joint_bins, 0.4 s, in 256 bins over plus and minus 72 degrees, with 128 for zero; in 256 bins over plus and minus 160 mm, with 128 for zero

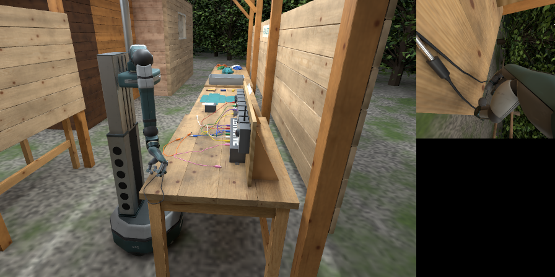R joints 66 84 91 -47 -54, 273 -533 876, -28 -57 -77, 90 -44 0, 13, tips 18 27 107, 17 67 108, 7 43 74. Torso joints 915. Base. Camera 622 -1512 1509, -8 92 -39, 100 9 1

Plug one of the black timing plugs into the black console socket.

127 122 138 124 128 36 128 127 128 128 128 128 128 128 128 128 128 128 128
